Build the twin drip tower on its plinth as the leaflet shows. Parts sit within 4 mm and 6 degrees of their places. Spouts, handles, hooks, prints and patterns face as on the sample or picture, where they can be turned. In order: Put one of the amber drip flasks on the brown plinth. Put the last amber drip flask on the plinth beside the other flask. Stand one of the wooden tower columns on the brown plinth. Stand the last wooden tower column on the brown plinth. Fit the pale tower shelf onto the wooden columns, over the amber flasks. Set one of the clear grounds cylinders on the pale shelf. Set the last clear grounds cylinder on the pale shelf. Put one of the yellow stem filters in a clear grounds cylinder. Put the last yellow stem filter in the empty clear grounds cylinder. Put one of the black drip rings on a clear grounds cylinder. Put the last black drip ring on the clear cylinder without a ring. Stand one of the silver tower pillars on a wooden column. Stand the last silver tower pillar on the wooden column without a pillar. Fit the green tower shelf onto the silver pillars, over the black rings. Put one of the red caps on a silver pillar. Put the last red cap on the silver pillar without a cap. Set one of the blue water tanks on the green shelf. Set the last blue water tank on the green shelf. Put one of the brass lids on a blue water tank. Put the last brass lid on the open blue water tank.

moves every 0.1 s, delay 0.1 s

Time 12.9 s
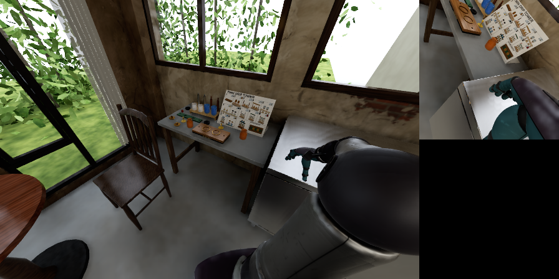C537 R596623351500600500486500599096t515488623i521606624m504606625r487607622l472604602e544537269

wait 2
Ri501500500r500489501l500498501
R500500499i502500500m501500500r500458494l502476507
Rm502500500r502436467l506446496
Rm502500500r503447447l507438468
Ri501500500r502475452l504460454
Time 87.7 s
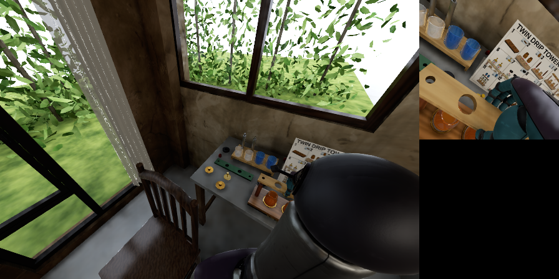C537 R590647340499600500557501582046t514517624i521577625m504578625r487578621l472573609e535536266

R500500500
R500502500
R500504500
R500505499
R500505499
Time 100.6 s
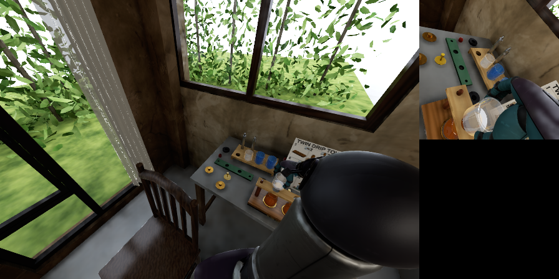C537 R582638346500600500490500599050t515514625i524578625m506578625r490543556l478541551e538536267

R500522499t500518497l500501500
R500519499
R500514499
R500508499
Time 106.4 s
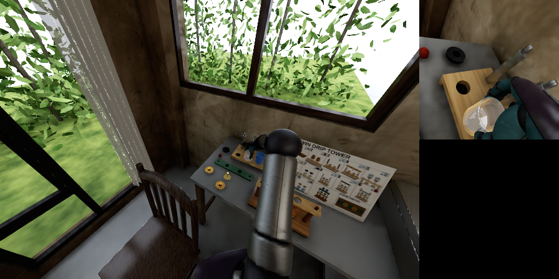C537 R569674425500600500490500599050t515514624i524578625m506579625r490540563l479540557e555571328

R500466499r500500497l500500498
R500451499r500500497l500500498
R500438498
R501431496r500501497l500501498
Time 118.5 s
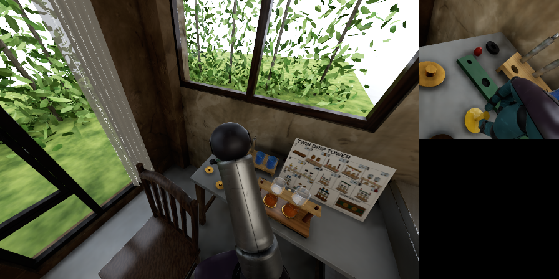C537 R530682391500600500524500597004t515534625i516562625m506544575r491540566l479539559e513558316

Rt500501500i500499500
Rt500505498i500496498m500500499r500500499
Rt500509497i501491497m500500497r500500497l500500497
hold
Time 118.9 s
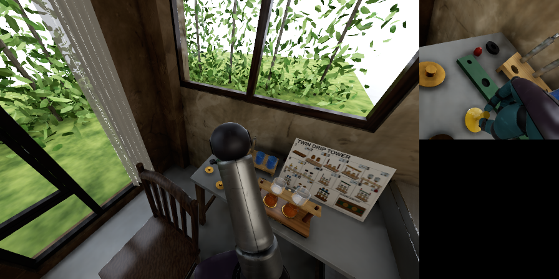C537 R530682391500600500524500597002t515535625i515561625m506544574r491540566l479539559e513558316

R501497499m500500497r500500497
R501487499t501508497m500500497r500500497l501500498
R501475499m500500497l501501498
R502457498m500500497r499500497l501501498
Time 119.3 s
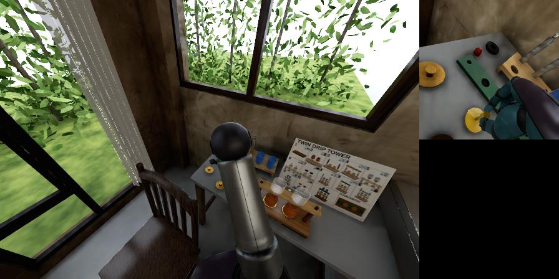C537 R530680391500600500524500597001t515536624i516560625m506544570r491540562l479539556e514556313

R505444495m500500497r499500497l500500498
R510435492
R515432488m500500497r500501497l500500498
R521433483
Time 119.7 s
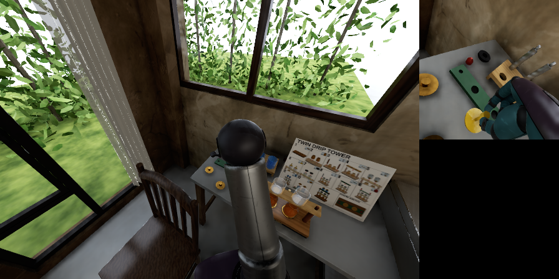C537 R532662390500600500524500597001t515536624i516560625m507544567r490540559l479540553e520546299

R527436478m500500497l500501498
R533442472
R539447468m500501498r500501499l500501499
R543455464
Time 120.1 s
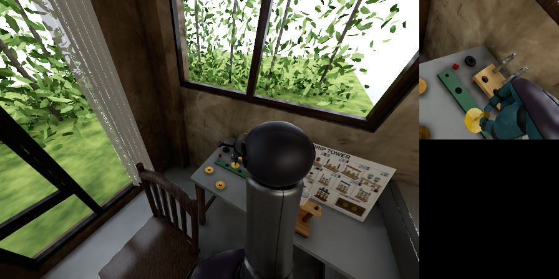C537 R541641383500600500524500597001t515536624i516560625m507544564r490541557l478541551e529538281

R547461461
R550468459m500500499r499501499
R553474456
R554480455
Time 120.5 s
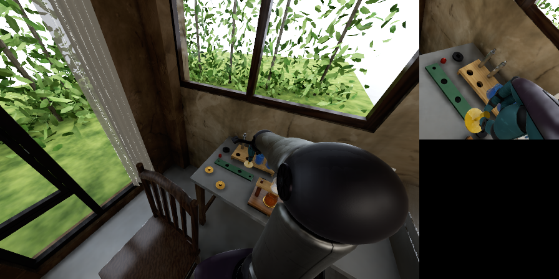C537 R554630372500600500524500597002t515536624i516560625m507545563r490542556l478541551e533536268

R555485454
R555487454
R556489454
R556491454
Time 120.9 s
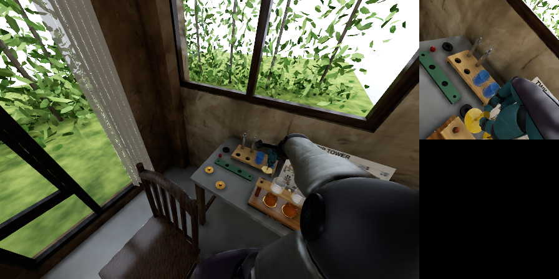C537 R572624357500600500525500597002t515536624i516560625m507545563r490542556l478541551e533536257

R556494454
R555498455
R551503458
R540509467
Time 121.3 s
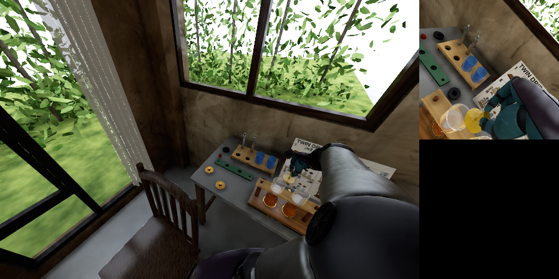C537 R593622340499600500524500597002t515536624i516560625m507545563r490542556l478541551e532536255

R527513478
R515512488
hold
hold
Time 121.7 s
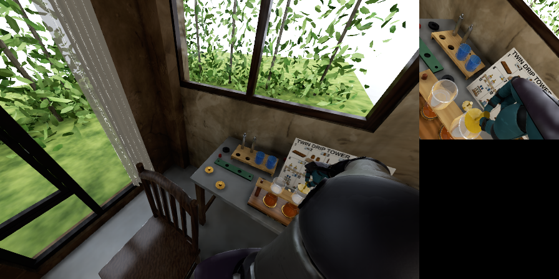C537 R601625333499600500524500597002t515536624i516560625m507545563r490542556l478541551e533536260

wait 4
R499500500
hold
R499500500
hold
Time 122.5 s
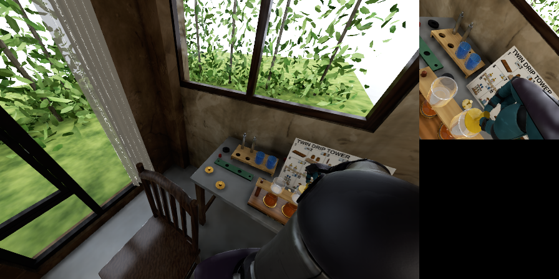C537 R601626332500600500524500597002t515536624i516560625m507545563r490542556l478541551e533536260

hold
R500509499
R500518498501500500500
R500526498
R500529499
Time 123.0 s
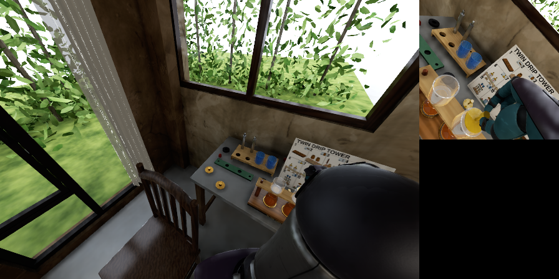C537 R601631332500600501524499597002t515536624i516560625m507545563r490542556l478541551e534536263

R500530499501501500500
R500529499
R500524499
R501517499e503502519
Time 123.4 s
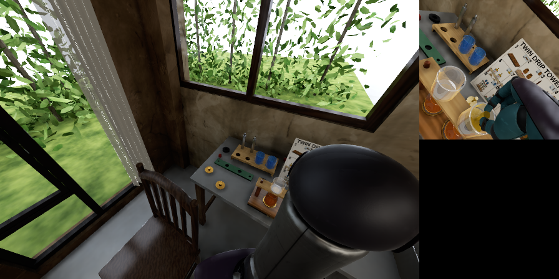C537 R601640332499600501525499597002t515536624i516560625m507545563r490542556l478541551e536536271

hold
R500504500
hold
hold
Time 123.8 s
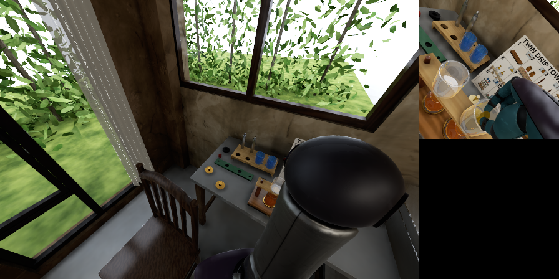C537 R602642332500600502525499597002t515536624i516560625m507545563r490542556l478541551e536537274

hold
Rt500504499i500496499
R500499500t500499500i500499500
Ri500501500
R500498500t500499500i500501500
R500494499
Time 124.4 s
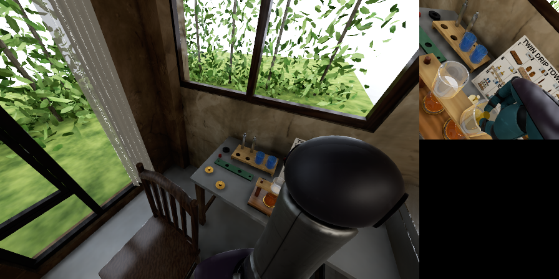C537 R601642332500600502525499597003t515534624i516561625m507545563r490542556l478541551e536537274

R500488499
R500483499
R500480500
R500485500
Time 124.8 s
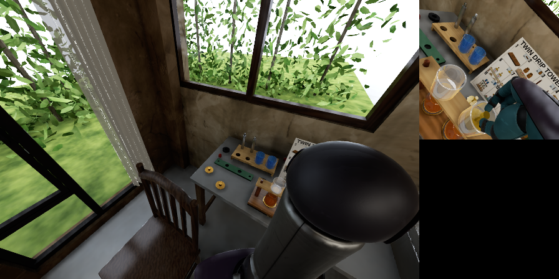C537 R601638332499600502525499597004t515534624i516562625m507545563r490542556l478541551e535536269

hold
hold
Ri500500499
hold
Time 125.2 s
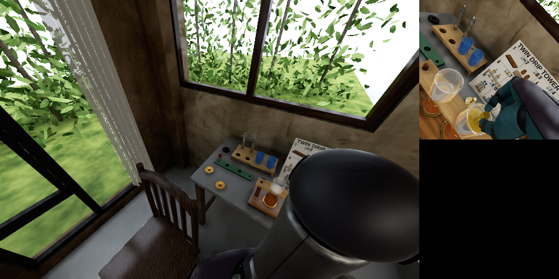C537 R601636332500600502525499597004t515534624i516562625m507545563r490542556l478541551e534536267

hold
hold
hold
R501490502500501500500t500494500i499505501m500499504r500500503l500500502
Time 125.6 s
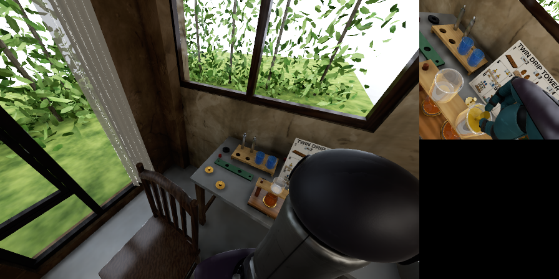C537 R601636332500600502525499597004t515534624i516562624m507545563r490542556l478541551e534536267

R502481505499504500500t500493500r500499504l500499503
R504479511499510500500m500499508r500498507l501498506
R507484517498515500500i500501500m500500505
R510494523498520501500r500500504l500500503
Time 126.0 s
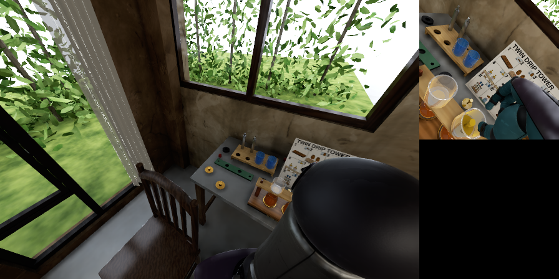C537 R602631334500600501531500595013t515528624i515567625m507543569r490541561l478540555e534536264

R512503527498522501500t500499500m499500502r500500502l500500502
R512510528498523501500m499500502r500500502l500500502
R512515528498523501500r500500502l501499502
R512519528498524501500m500500502
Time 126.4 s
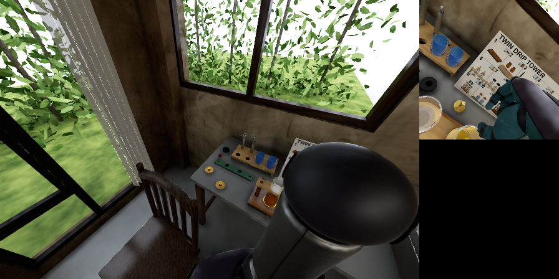C537 R606631343498600498554503584013t515527624i515567625m506543571r490540565l478539559e534536270

R513522528498524501500m500500502
R513528527498524501500m500500502
R512534527498524501500
R512544526499523501500
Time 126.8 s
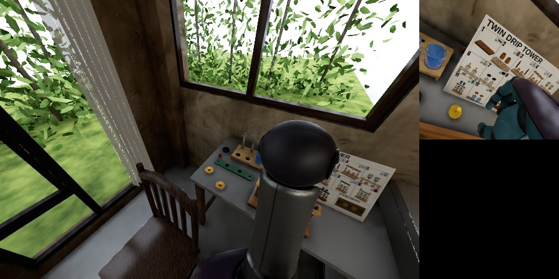C537 R611641353495600496577507564013t515527624i515567625m506543573r490541566l479539559e532542293

R511553523499521501500e494536570
R509559518499517501500
R506560512500512501500
R504551506500507501500
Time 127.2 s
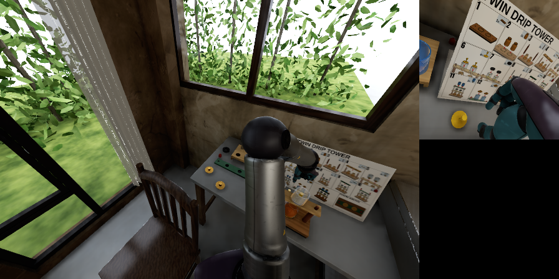C537 R614660360493600495588509546013t515527624i515567625m506543574r490541566l479539559e531554314

R502538501
R501522500
hold
hold
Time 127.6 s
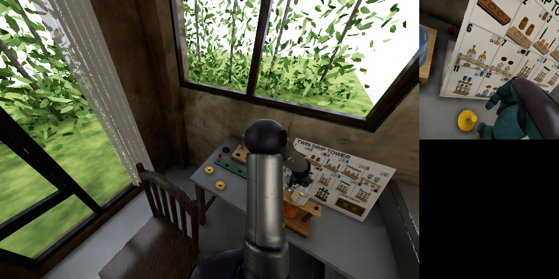C537 R614670361492600496589509544013t515527624i515567625m506543574r490541566l479539559e535558319

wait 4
R500499498
hold
hold
R500499499
hold
hold
R501508499
R501517499500501500500
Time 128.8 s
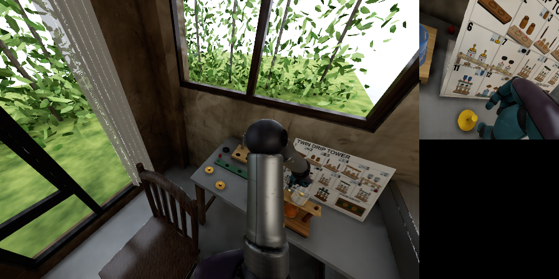C537 R614670361492600496589509544013t515527624i515567625m506543574r490541566l479539559e536558319

R501526499
R501529500
R501526499
R500520499
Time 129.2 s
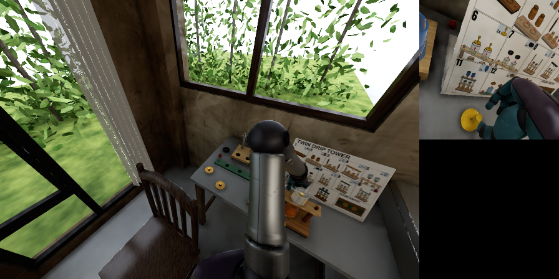C537 R615677361492600496590509543013t515527624i515567625m506543574r490541566l479539559e539560322

R500512499
hold
hold
hold
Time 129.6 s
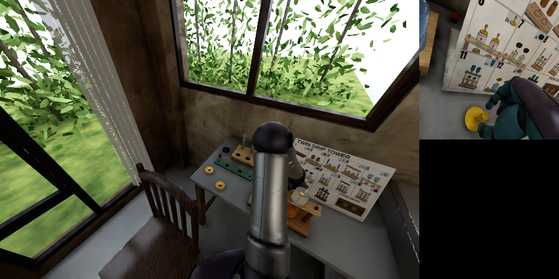C537 R615682361492600496590509543013t515527624i515567625m506543574r490541566l479539559e543562323

hold
Rt500504500i500495500
hold
Rt500504500i500495500
Rt500504500i500495500
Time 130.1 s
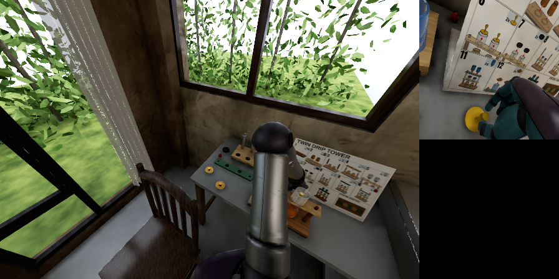C537 R615682361492600496590509543008t515530624i515563625m506543574r490541566l479539559e543562323

Ri501495500
Rt500503500i501495500
Rt500504500i501494500
Rt500503499i500497499
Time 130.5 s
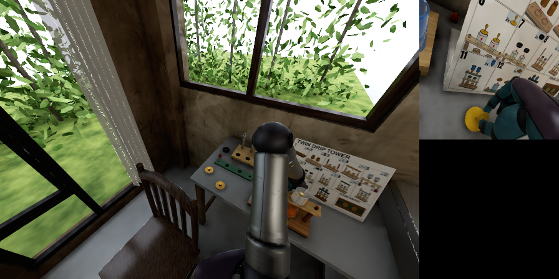C537 R615682361492600496590509543004t515532624i516559626m506543574r490541566l479539559e543562323

Rt501507498i501493497m500500498r500500498l500501498
Rt501508497i501492496m500500497r500500497l501500497
R500494499t501510497i501491497
R500484499m500500497r500500497l501501497
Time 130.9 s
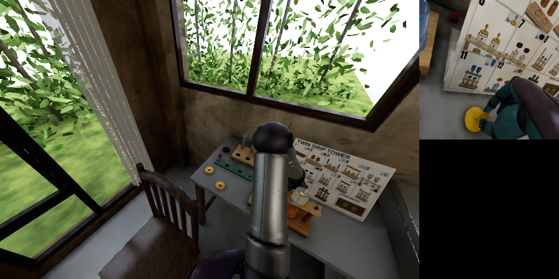C537 R615682361492600496590509543002t515533624i516558625m506544571r490541563l479539557e542562323

R499470499t501509498m500500497r500500497l501501498
R499455498m500500497l500500498
R497444498m500500497r500501497l500500498
R496437497501501500500
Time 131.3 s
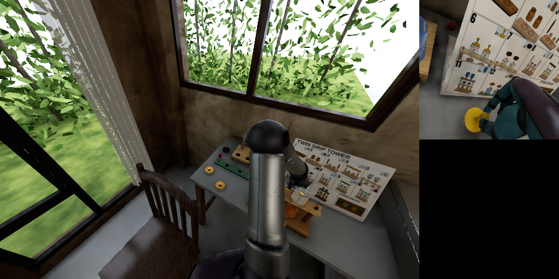C537 R614669360492600496590509543002t515534624i516558625m506544568r490541560l479540554e535557319

R493434495m500500497r500501497l500501498e464483475
R490434494500502500500e464484473
R486435492500502500500e465485471
R482436490500503500500m500500497r500501498l500501498
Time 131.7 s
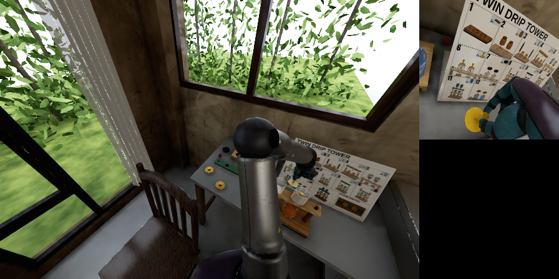C537 R612650359492600497590508542002t515534624i516558625m506544566r490541558l478541552e526553312

R476440487500504500500
R468445484499505500500
R460453480499506501500
R452463476499507501500
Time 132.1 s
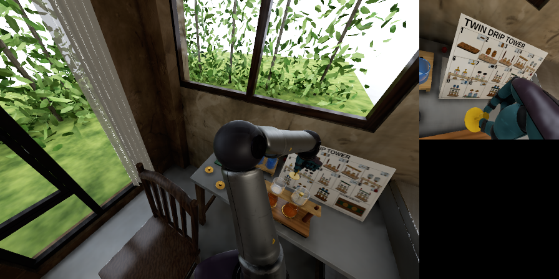C537 R602628355492600497593508537002t515534624i516558626m506544563r490542556l478541551e511547297

R450475475500507501500e451503462
R451486475500507500500e450510468
R459498480500506500500
R472509486
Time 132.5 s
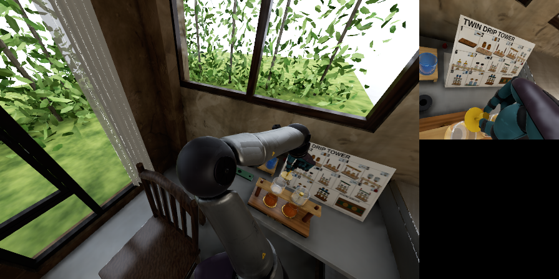C537 R586622347492600498595508529002t515534624i516558626m506544563r490542556l478541551e495549286

R485514492
R494510496499501501500
hold
hold
